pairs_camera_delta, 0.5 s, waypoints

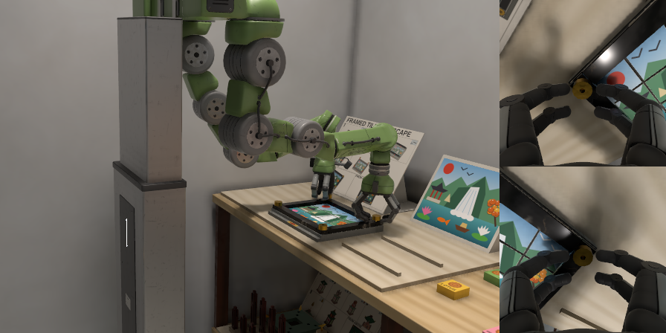R 373 165 1717, -3 97 23, 93 11 -36, 34, tips 19 -25 131, 18 25 131, -18 25 131, -18 -25 131. L 247 106 1955, -3 97 23, -33 20 -92, 34, tips 19 25 131, 18 -25 130, -18 -24 130, -18 25 130. Base. Camera 581, 3 -97 -22

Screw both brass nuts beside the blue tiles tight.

R: position x=+0 y=+0 z=+0 grip=-10 thumb thumb_x=+0 thumb_y=+2 thumb_z=+0 index index_x=+0 index_y=-5 index_z=+0 middle middle_x=+0 middle_y=-10 middle_z=+0 ring ring_x=+0 ring_y=+9 ring_z=+0 | L: position x=+0 y=+0 z=+0 grip=-11 thumb thumb_x=+0 thumb_y=-7 thumb_z=+0 index index_x=+0 index_y=+3 index_z=+0 middle middle_x=+0 middle_y=+8 middle_z=+0 ring ring_x=+0 ring_y=-9 ring_z=+0 | base forward=+0 left=+0 turn_left=+0.0
